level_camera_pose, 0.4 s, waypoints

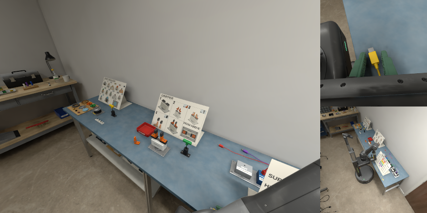R 250 668 225, -50 62 61, 77 0 64, 31. Base. Camera 685, 0 50 87, 100 0 0
R563667306450562561577500564031 B500500500

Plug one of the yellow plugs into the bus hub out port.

R563667306450562561578500563000
